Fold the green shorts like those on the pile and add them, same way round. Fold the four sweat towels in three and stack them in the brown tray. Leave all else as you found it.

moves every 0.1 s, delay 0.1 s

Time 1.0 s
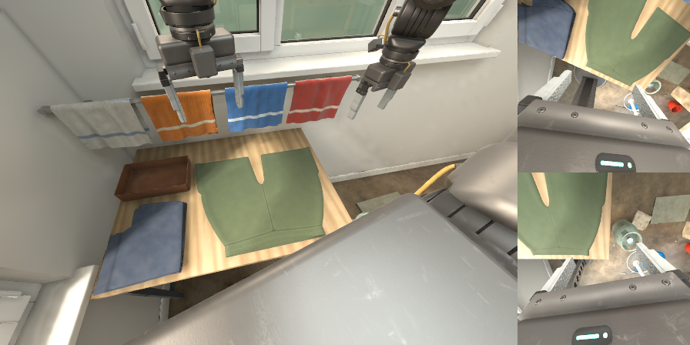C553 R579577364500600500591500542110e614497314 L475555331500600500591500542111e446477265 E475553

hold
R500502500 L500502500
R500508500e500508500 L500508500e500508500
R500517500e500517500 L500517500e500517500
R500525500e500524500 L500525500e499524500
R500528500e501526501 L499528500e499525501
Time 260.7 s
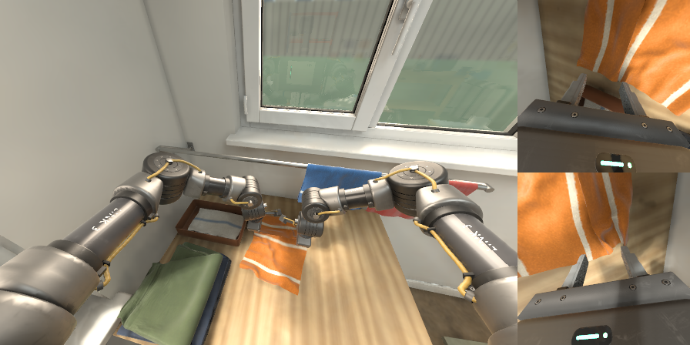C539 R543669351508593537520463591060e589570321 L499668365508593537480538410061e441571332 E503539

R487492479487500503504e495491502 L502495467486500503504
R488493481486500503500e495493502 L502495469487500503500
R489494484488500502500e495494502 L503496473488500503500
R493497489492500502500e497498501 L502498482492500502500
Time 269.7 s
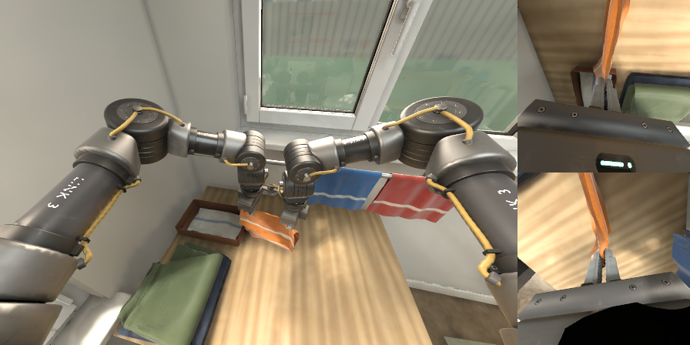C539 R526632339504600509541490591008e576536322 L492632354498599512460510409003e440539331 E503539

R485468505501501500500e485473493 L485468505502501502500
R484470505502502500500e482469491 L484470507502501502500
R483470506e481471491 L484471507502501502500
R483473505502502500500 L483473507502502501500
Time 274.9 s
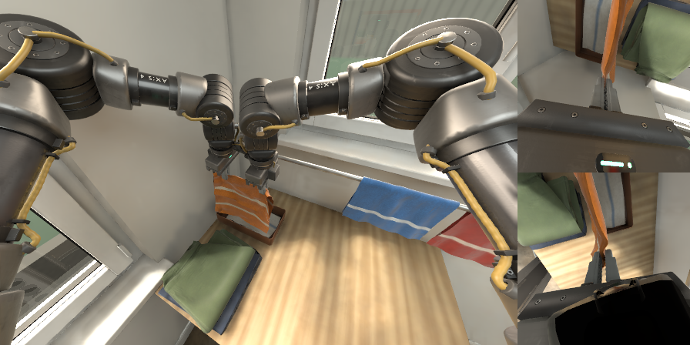C539 R503601350505598517546483587008e553514315 L470601367493597523454517413003e425513322 E503539

hold
hold
hold
hold
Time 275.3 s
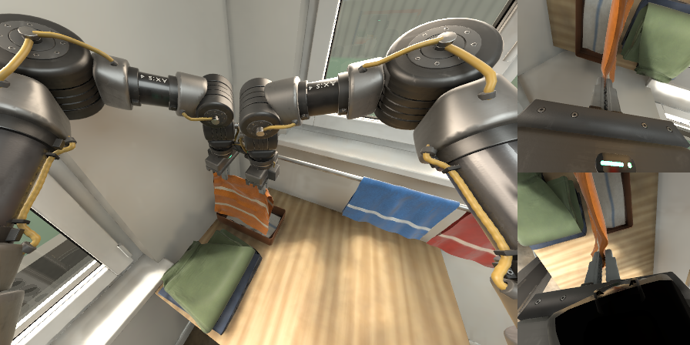C539 R503601350505598517546483587008e553514315 L470601367493597523454517413003e425513322 E503539

hold
hold
hold
hold
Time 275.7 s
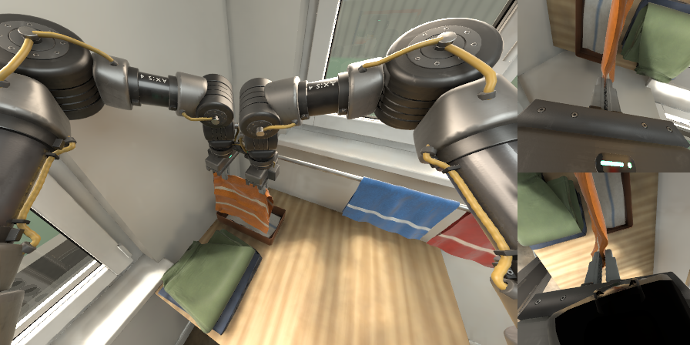C539 R503601350505598517546483587008e553514315 L470601367493597523454517413003e425513322 E503539

hold
hold
hold
hold
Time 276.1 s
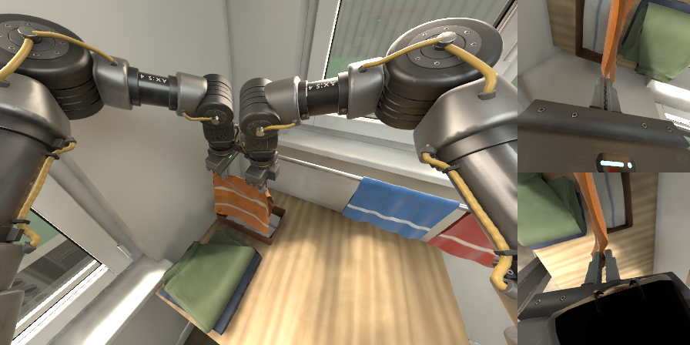C539 R503601350505598517546483587008e553514315 L470601367493597523454517413003e425513322 E503539

hold
hold
hold
hold
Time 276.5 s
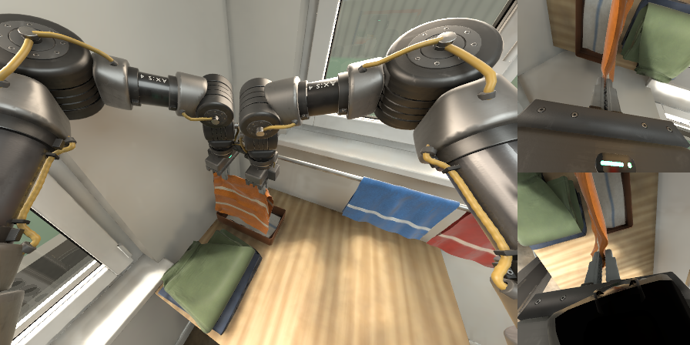C539 R503601350505598517546483587008e553514315 L470601367493597523454517413003e425513322 E503539

Le503495498
Le507488494
Le511481490
Le513481489
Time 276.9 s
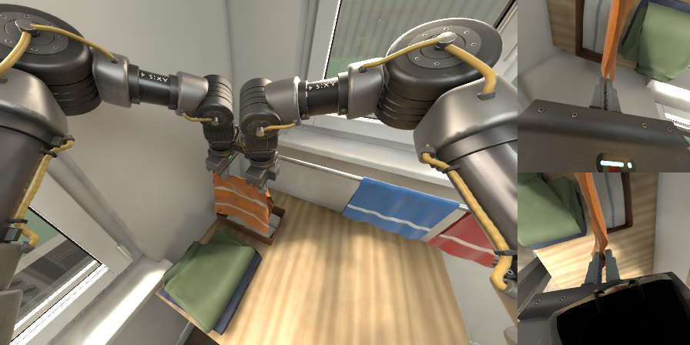C539 R503601350505598517546483587008e553514315 L470601367493597523454517413003e427511321 E503539

R501499501 L501499501e511485491
R501500505 L501500505e507495497
R501500510500500499500e494497498 L502500510e504503503
R502501512e492497498 L502501513
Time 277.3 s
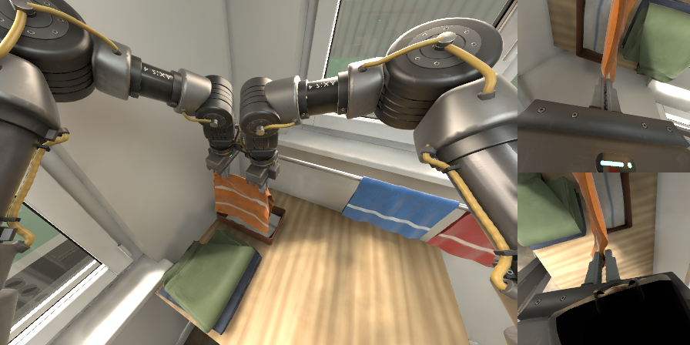C539 R503600351505598517546483587008e553514315 L470600368493597523454517413003e430505318 E503539

R502500513500500498500 L502500513501500500500
R502501512 L502500512
R503500511501501499500 L503500512501500499500
R503500511501501499500 L503501512501500499500
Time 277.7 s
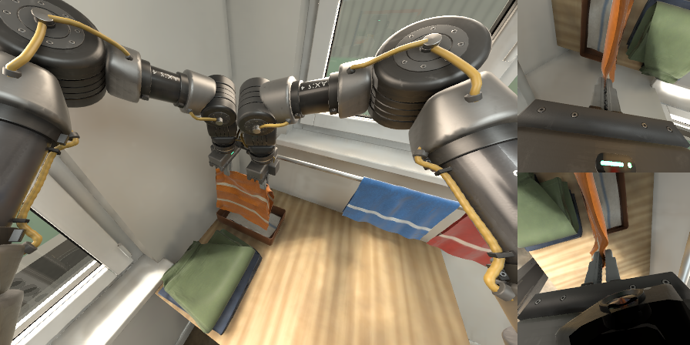C539 R504601356507598517546482587008e550514314 L471601373493597524454518413003e433508319 E503539

R503501511 L503501512
R502503511500500498500 L503502511e509502501
R502505511 L502504511501500500500e511501500
R502507511501500499500 L502507511e511502501
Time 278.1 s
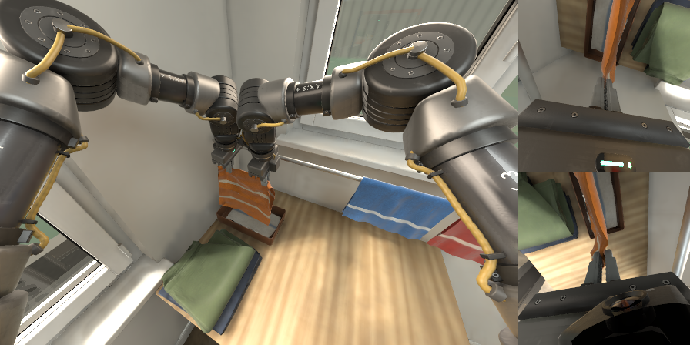C539 R505602360509598517546481587008e548515315 L473602378494597525454519413003e435509320 E503539

R503510511 L502510510e508506503
R503512509 L503512509501500499500e506508505
R502514506501500500500 L502514507e504508504
R500514503 L501513504e501508504
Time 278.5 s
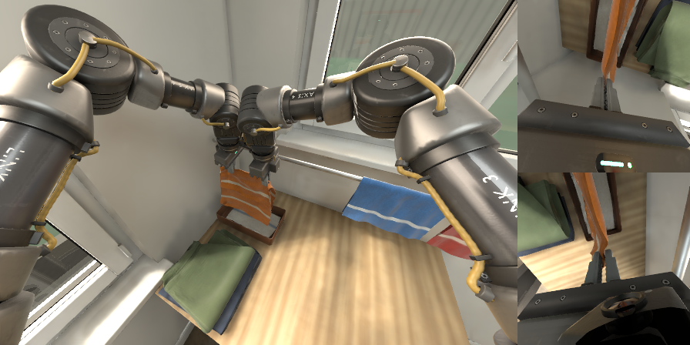C539 R506606364509598518546480587008e546519316 L473606381494597526454520413003e438512321 E503539

R499513500 L499513500e497510505
R499512497 L499513496e493511506
R498512496 L498513495e492510505
R498512495 L498512495e492510505
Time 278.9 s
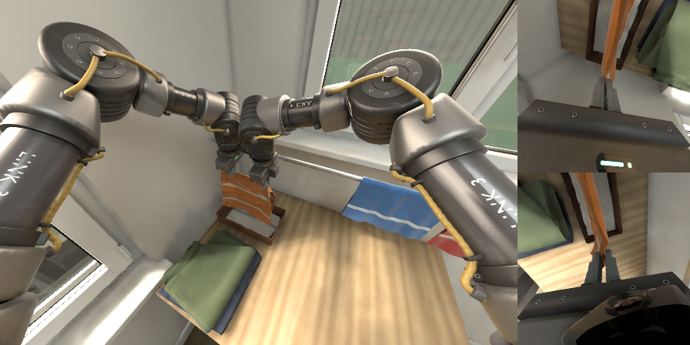C539 R506611364509598519546479586008e546522317 L473611381494596526454520414003e438515323 E503539

R497512495 L497511495e492510505
R497511494 L497510495e492509504
R497510494 L497510494e492509504
R497508494 L498509494e492509504
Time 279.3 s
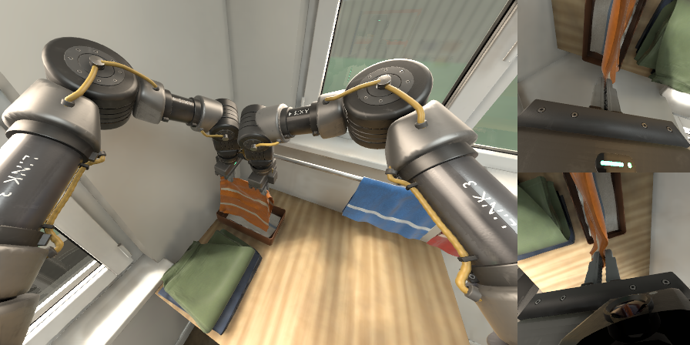C539 R505616362509598519546479586008e546524318 L472615380494596526454520414003e435519325 E503539

R498506495 L497506495e492507503
L498504497
R499501499
hold
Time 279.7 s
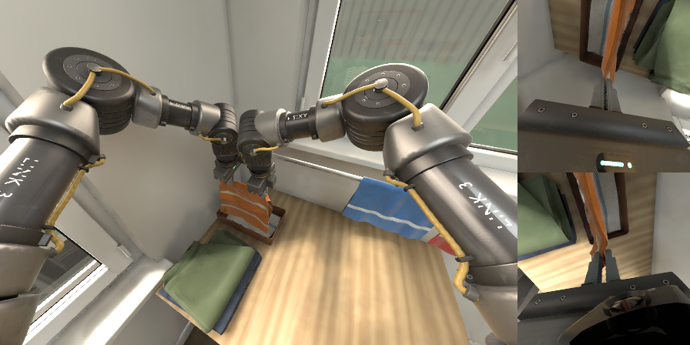C539 R504618361509598519546479586008e546526319 L471618378494596526454520414003e432522326 E503539

hold
hold
hold
hold
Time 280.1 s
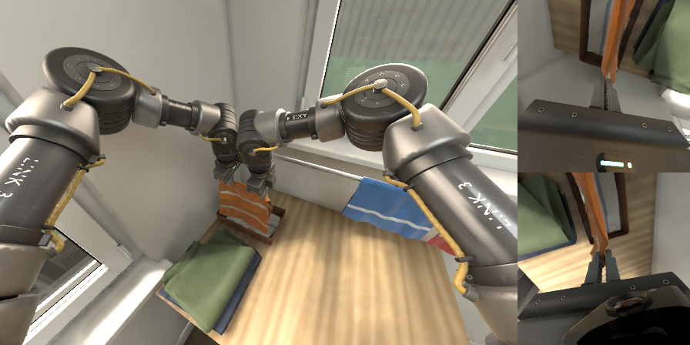C539 R504618361509598519546479586008e546526319 L471618378494596526454520414003e432522326 E503539

hold
hold
hold
hold
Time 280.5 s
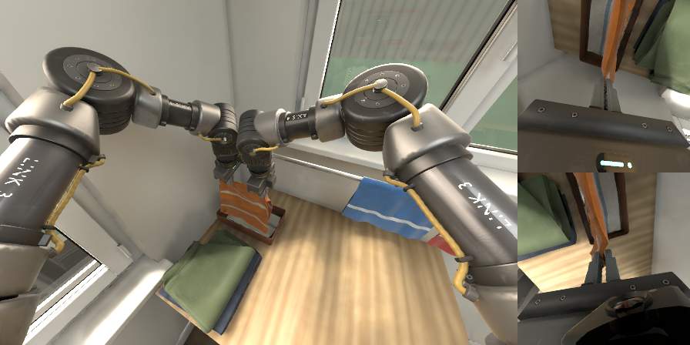C539 R504618361509598519546479586008e546526319 L471618378494596526454520414003e432522326 E503539

hold
hold
hold
hold
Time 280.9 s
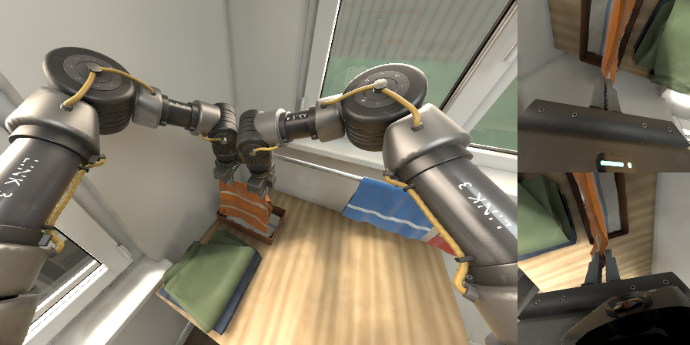C539 R504618361509598519546479586008e546526319 L471618378494596526454520414003e432522326 E503539

R504501502 L504503502501500500500
R508503505500500499500 L507506505
R509507505 L508511504502499500500e505513505
R506511502501500499500 L506514502502499499500e498517506
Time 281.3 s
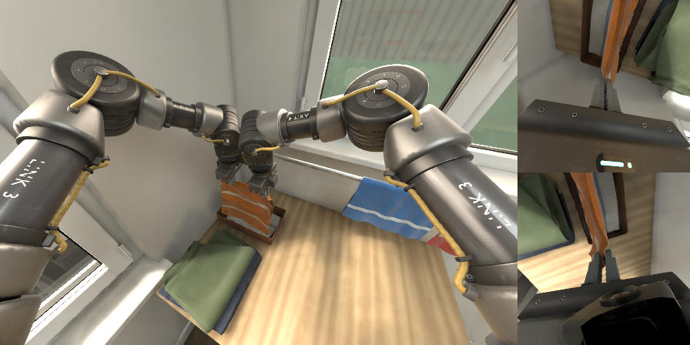C539 R506618362510598519546479586008e547526319 L473619379494596527454521414003e434523327 E503539

R502515499503500499500 L502517500503500498500e493519507
R500516499504500498500 L500517500503500498500e493515505
R499516500504500498500 L500517500504500498500e494513504
R501516502504500497500 L501517501504500498500e495512503
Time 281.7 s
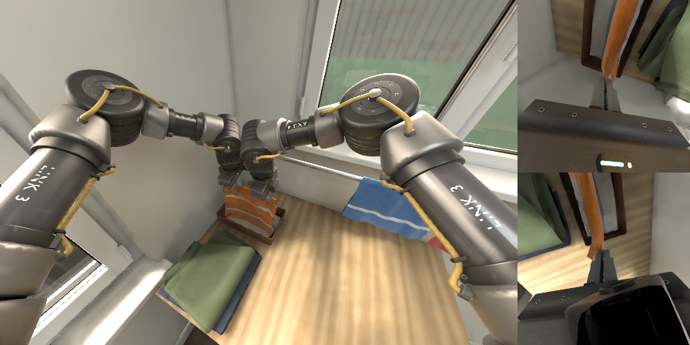C539 R507624362512597522545475585002e547529320 L474626379496595530455525414003e432529329 E503539

R504516506504500497500 L503516505505500497500e494515504
R505515509505500498500 L505516509505500497500e494520505
R506515513505500498500 L506515513505500497500e497521505
R506515515506500498500e498516503 L507515515505500497500e501519505
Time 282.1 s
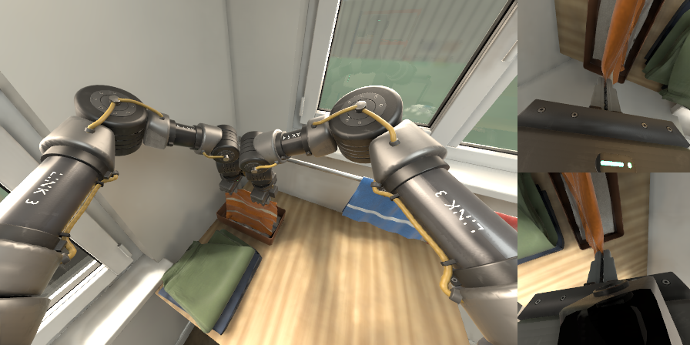C539 R508630365515595528544468584002e544534321 L475632382499593536456532416003e430535330 E503539

R507514517506500497500e499520504 L508514517506500497500
R508515516505500497500e502524505 L508514517506500498500
R508514517505500497500e502523504 L508514517506500498500
R508514516505500497500e500521503 L507513516505500497500e501520503
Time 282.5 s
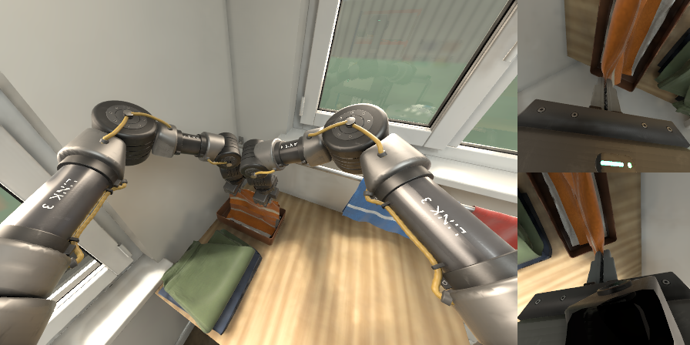C539 R511636371519592534543461581002e544541322 L478638388502590543457539419003e431542332 E503539

R507514515505500498500e500520503 L506514515504500497500e499524503
R506515513504500498500e501521502 L505513514504500497500e500521503
R505514513504500498500e500519502 L506513513504500498500e504518501
R506514512504500498500 L506513512504500499500
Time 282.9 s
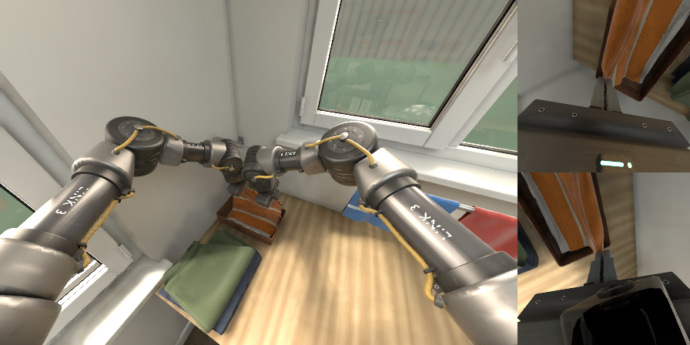C539 R514642377521589539542455579002e544549323 L481643394505588547459545421003e432550333 E503539

R505512512504500498500 L506512512504500498500
R506512512503500498500e500519501 L505512512504500498500
R505511512503500499500 L505511512503500498500
R505512511503500499500 L505511511503500499500
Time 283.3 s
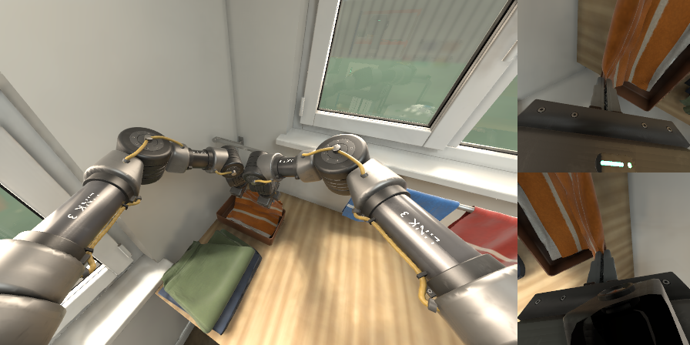C539 R515647382524587543541451577002e543556324 L483648399507585552460550423003e434556333 E503539

R505511512503500499500 L506510511503500499500
R504509509503499499500 L505509509503500499500
R503505506502500499500 L503505506
R501502502
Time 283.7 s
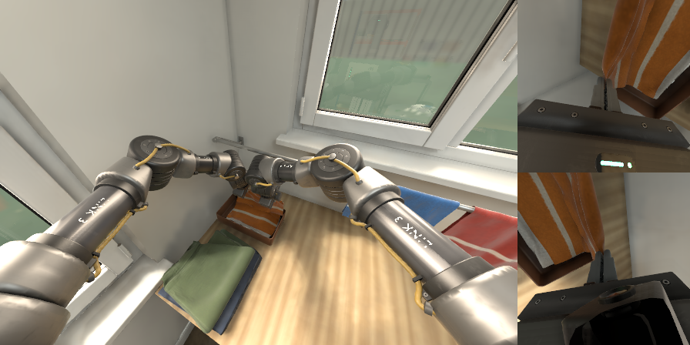C539 R517651386525585547540447575002e543561323 L485652403508583554461553425003e437561333 E503539

hold
hold
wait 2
L500500501
R499499503499500501500 L502500507499500500500
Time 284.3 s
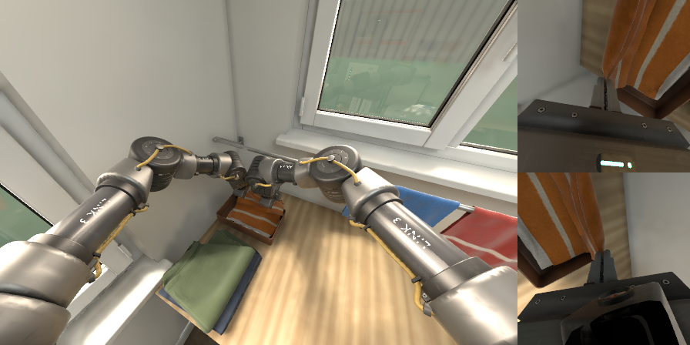C539 R517652386525585547540447575002e542562323 L485653403508583555461553425003e437562333 E503539

R498499506498499502500 L503500513497501501500
R497499507497499502500e500505499 L503501515496501502500
R497502504496500502500e498509499 L501503510496500502500e516512498
R496507499495500503500e498512499 L498510504495500503500
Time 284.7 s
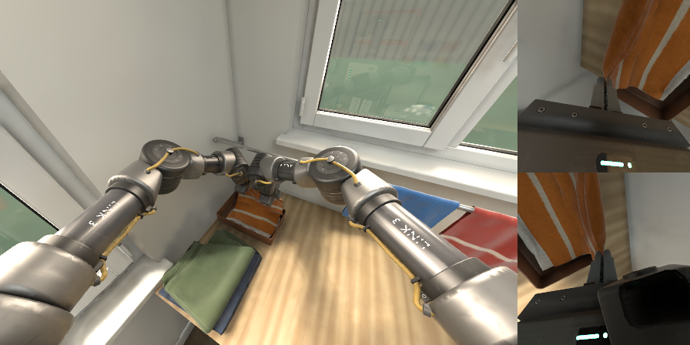C539 R517651388523587544540450577002e542563323 L486653408508586551459549423003e442564332 E503539

R494513494494500503500e495513499 L495516499495500503500
R493516491495500503500 L495517495495500503500
R493518489495500502500 L494518491496500502500
R494515489496500502500 L493514489496500502500
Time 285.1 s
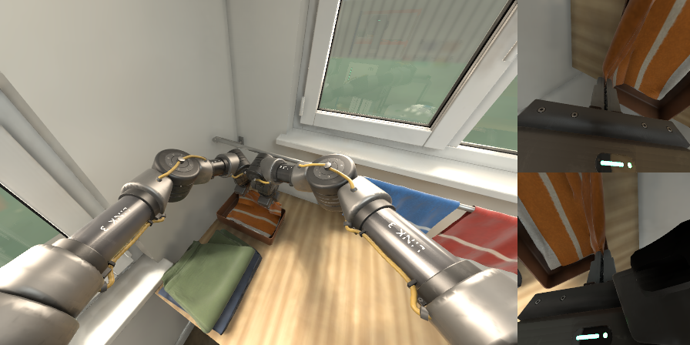C539 R514656386520591538542457580002e541567322 L484658407504589545458543420003e448569331 E503539

R493516487496500502500 L491515484495500503500
R493516486496500503500 L491514484495500503500
R493516486496500503500 L491514484495500502500
R494515487496500502500 L492514484496500502500
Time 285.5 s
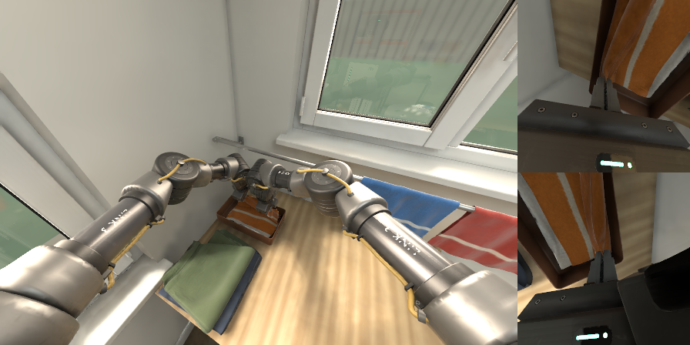C539 R512662381517593533543463582002e540571322 L481664402502592540456536418003e447571331 E503539

R494516487496500502500 L492514485496500502500
R493515487495500502500 L492514484496500502500
R493515487495500502500 L491513484495500502500
R493515486496500502500 L492512484495500503500
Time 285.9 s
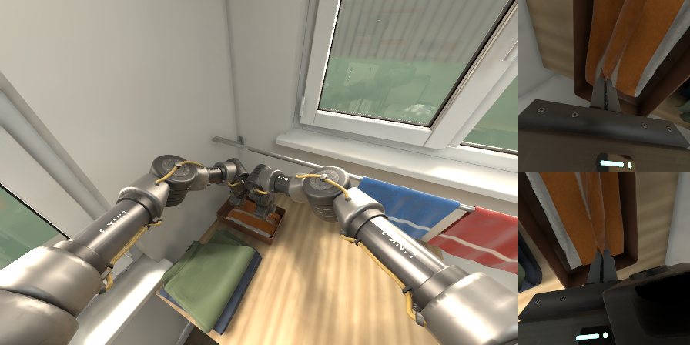C539 R509668376514595527544470584002e540575321 L478670396499594535455531416003e444573331 E503539

R493514486496500502500 L492512485496500503500
R493513486496500502500 L493512485496500502500
R493512487496500502500 L492511486497499502500
R493511487497500502500 L493510486497500501500
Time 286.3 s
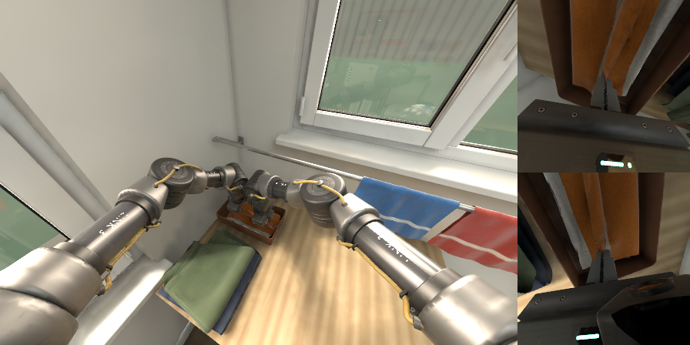C539 R506674371512597522545475586002e538578320 L475674390496596529454525414003e442575331 E503539

R493511488497500502500 L493509486497500502500
R494511488497500502500 L494509488497500501500
R495510490 L495509490497500501500
R498506494499500501500 L496507493498500501500
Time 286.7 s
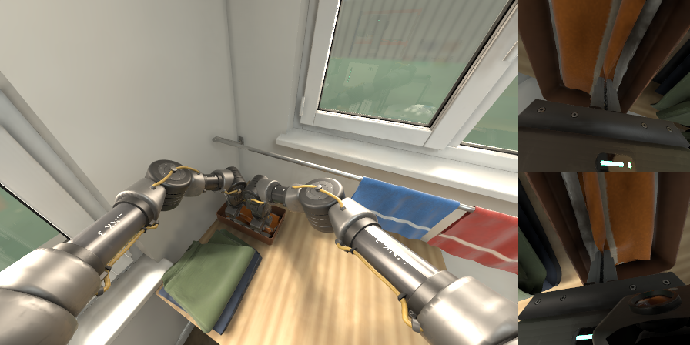C539 R504678366509598518546480587002e538581319 L472678385494596526454521413003e441576331 E503539

hold
hold
R500500499
hold
R500500500499500500520 L500499500500500500524
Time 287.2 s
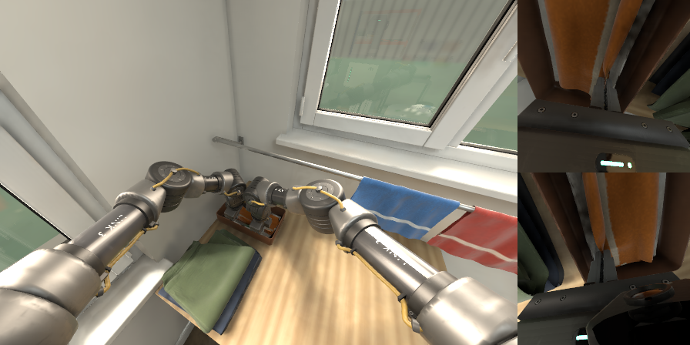C539 R503680365509598517546481587002e538582319 L471679384494597525454519413003e440577331 E503539

R500499500
R500499500
R500499500500500499500
R501493500 L500493499
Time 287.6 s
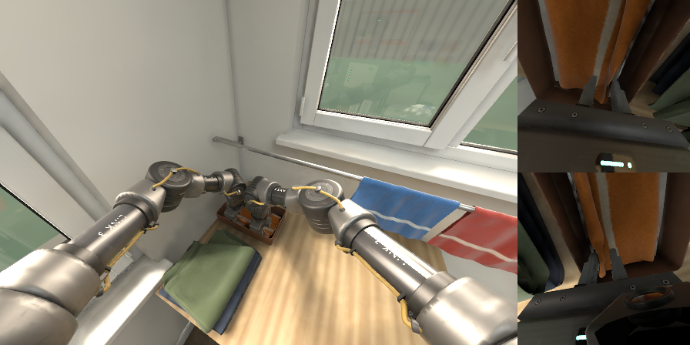C539 R503679365509598516546481587022e538582319 L472679384494597525454519413027e440577331 E503539

R500482500 L500481499501500500500
R501478501 L500477499
R500486500 L501486499
R500496499 Le497504500
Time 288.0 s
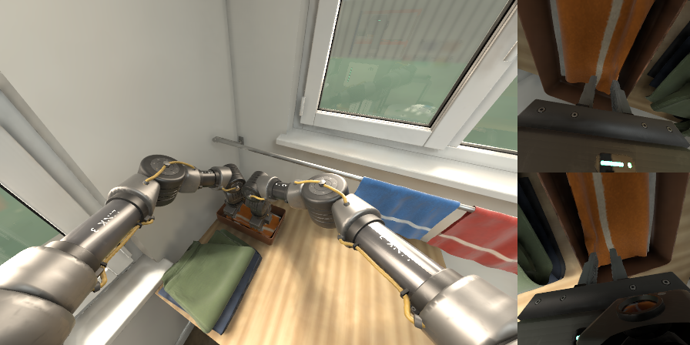C539 R504673366509598517546481587022e539579320 L472673384494596526454520414027e438573332 E503539

R500495499500500500503 L500496499e493507499
R500482498501500500500 L499483497501499501500e490498501
R500473497 L500473496502499502500e488488501
R500479497 L501479497e491495500
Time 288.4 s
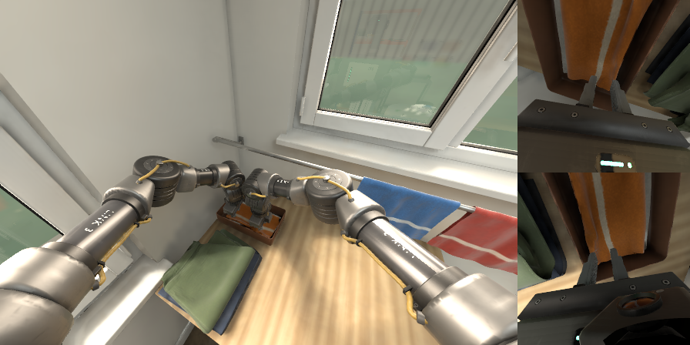C539 R504669365509598517546480587025e541577320 L472669382493596526454520413027e435574331 E503539

R501492498 L501492498e493508498
Le495515497
L499501501500500500500e495516497
R499491498501500499500 L500491498501500500500e494507499
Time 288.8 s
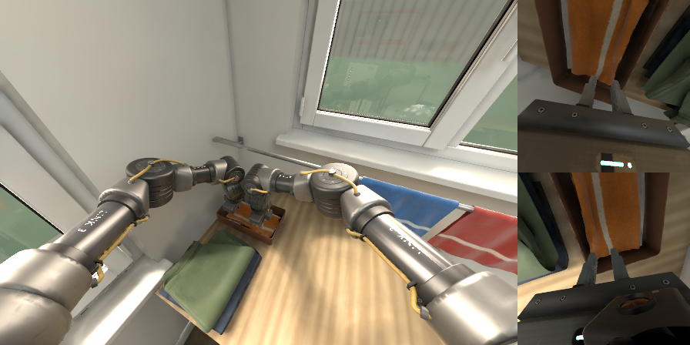C539 R504666365509598518546480587025e543573322 L472666382492596527454520413027e432575331 E503539

R500475495 L501475494502500501500e491495501
R501462493502500499500e510471506 L502462492503500502500e491486502
R502460492e509464505 L502464492503499502500e492490501
R502470493501500499500e504468503 L502478495
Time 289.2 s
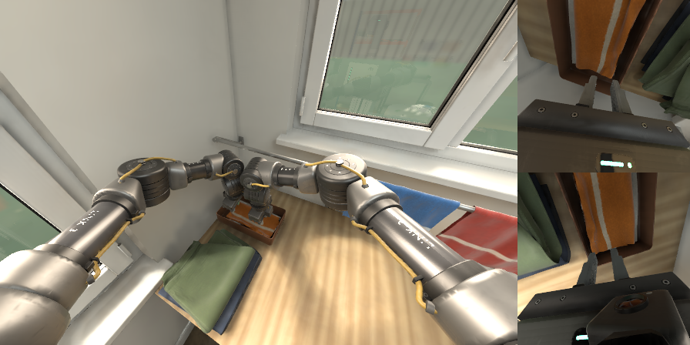C539 R504656363510598520545478586025e545567323 L472656380490595530454522414027e429574332 E503539

R501485497 L500492498
hold
hold
hold
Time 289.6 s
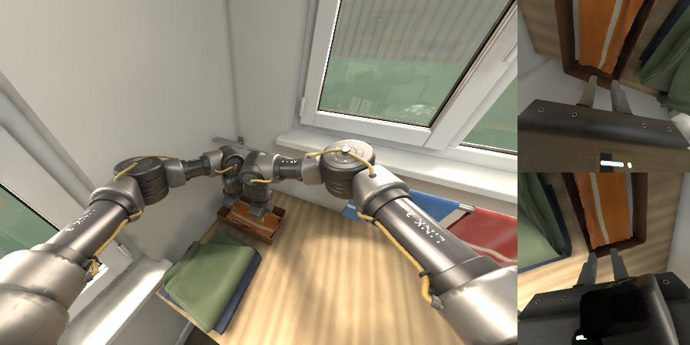C539 R504650362511597520545477586025e546559324 L472652379489595531455523414027e428573332 E503539

R504486497502497500500e507484501 L504486494501498499500e499500500
R509473495503494500503e516470502 L508472489502495497503e496483502
R513462494504492500500e522461501 L511461486503493496500e497465503
R515460493503491499500e521458499 L511457485503493496500e501454505
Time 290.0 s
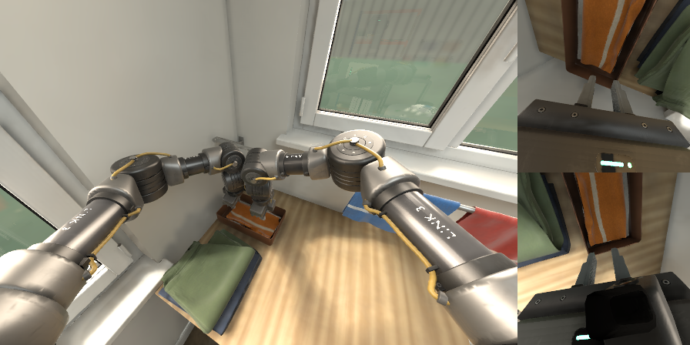C539 R506644361510597523541475588028e549554324 L474646377491594532459526413030e427571331 E503539

R515456493503490499500e522456496 L513455486502492496500e505451503
R515455493503489499504e524457494 L515454488502492496500e509447500
R516453495504489499500 L517452489502491496500e512441496
R518450496504490499500 L519450490503491495504e516440493
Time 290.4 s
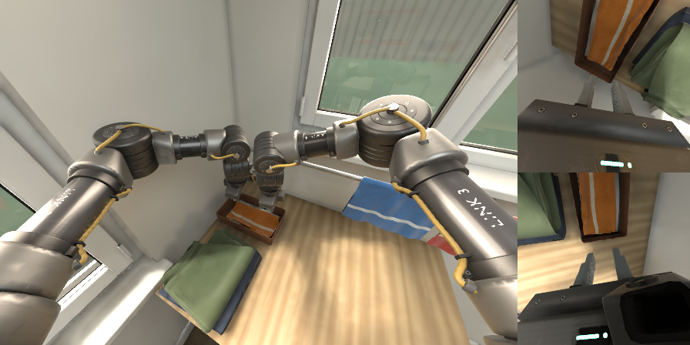C539 R512627358508595529528470591032e558537323 L479628372492594535470531410030e428552333 E503539

R520448499504490499500e526453485 L520448490503491495500e517438488
R521448501504489499503e527453482 L520448491503491495506e519439484
R521450504504489499500e528459481 L520449492503491495500e521440479
R521451505503490500500e530467481 L521451493503491495500e523443476
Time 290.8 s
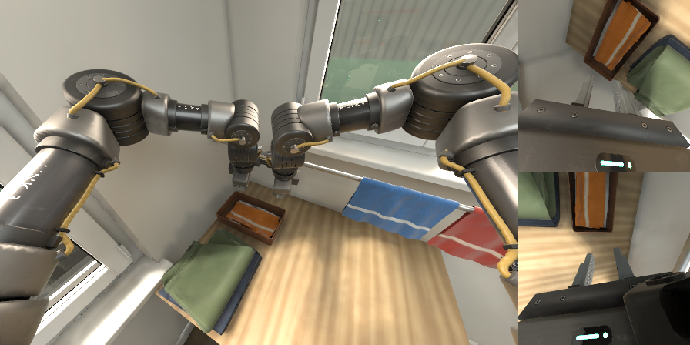C539 R519607358504593536514464592035e568520318 L486608368494592538483537408036e434528329 E503539

R521451508503490500500 L523452496503491495500e525448473
R522452510503491500503 L524454499503491495504e524461476
R523460513504491499500 L523459500503492496500e520475482
R524467517504492499500 L521465500502492496500e519481485
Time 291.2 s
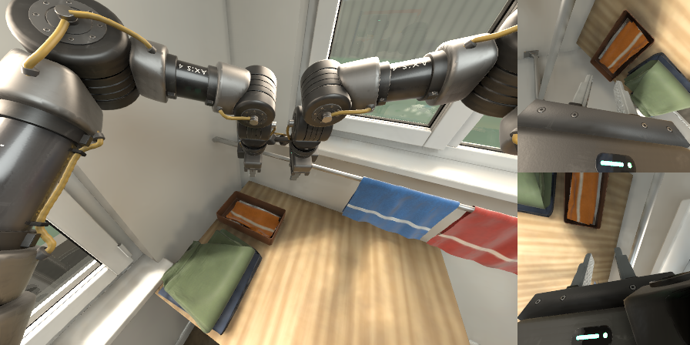C539 R528588361499592540502460592038e580508310 L495590367495591541497541409040e443508319 E503539

R525476522503492499500 L518472500502493496500e517484487
R524483524502493499500 L514479500502494496500e513488489
R517492517 L509488500502496498500e507494494
R507497508501498500500 L504495500
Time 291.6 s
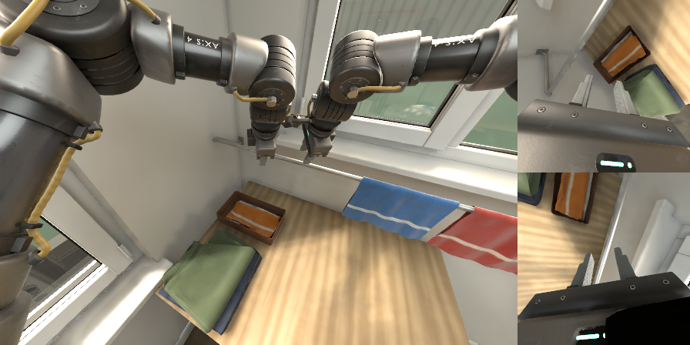C539 R537579369496590543492457590038e589505306 L502579367496590543508544410040e450502314 E503539

hold
hold
hold
hold
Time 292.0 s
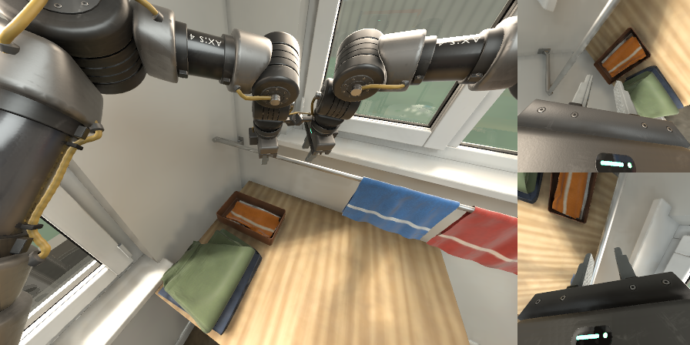C539 R538579370495590544491456589038e591505305 L503579367495590544509544411040e451501313 E503539

B500500499
B500500493
B500500481
R501500499 B500500465
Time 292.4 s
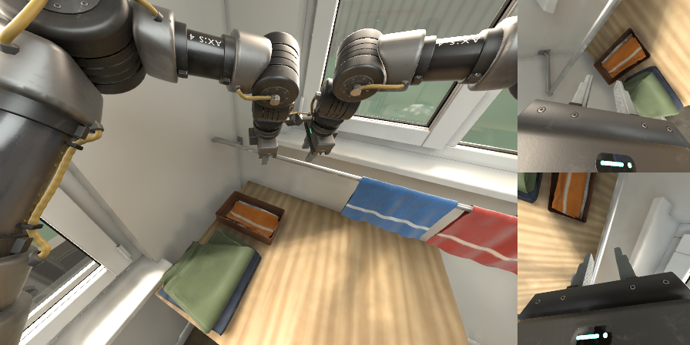C539 R538579370496590544491456589038e590505306 L503579367495590544509544411040e451501313 E503539

L503500499 B500500451
B500500440
R504499499 B500500431
R502499499500501500500 B500500425
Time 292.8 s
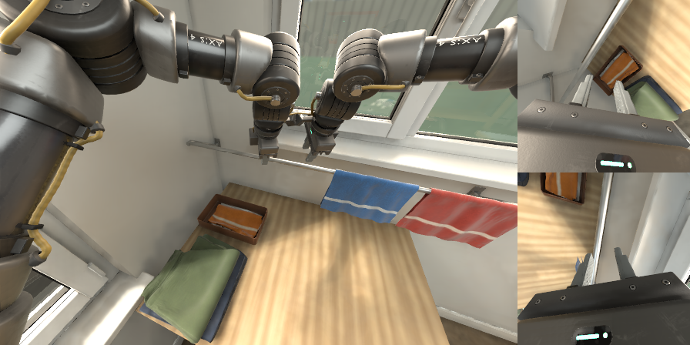C539 R538579370496590544491456590038e588505307 L503579367495590544508544411040e449502312 E503539

L500499499 B500500421
B500500422
B500500424
B500500428
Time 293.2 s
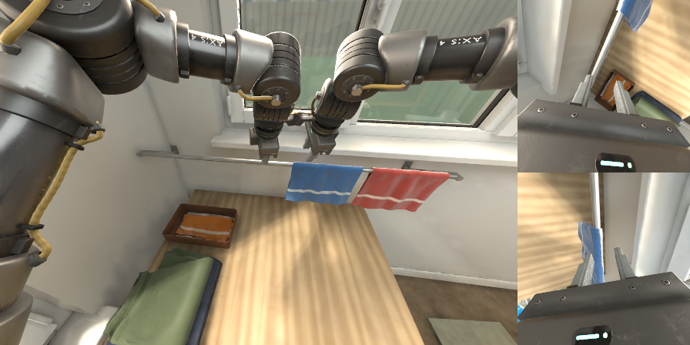C539 R539579370496590544492456590038e588505308 L503579366495590544509544411040e449502312 E503539

B500500437
B500500448
R498500500 L498500500 B500500461
B500500474
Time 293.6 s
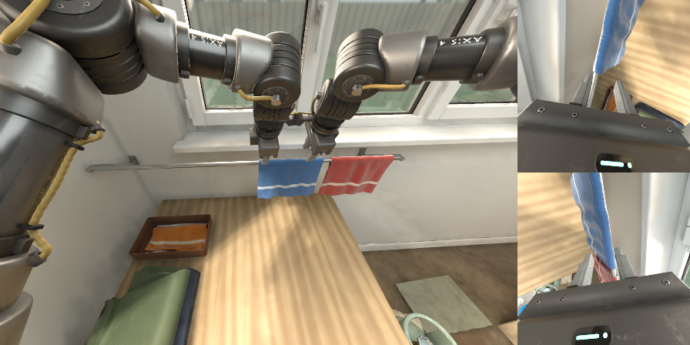C539 R539579370496590544492456590038e589505307 L503579366495590544508544411040e450502312 E503539

R497500500 L497500501 B500500489
R497500501500499500500 L496500501
L497500500
R498500500
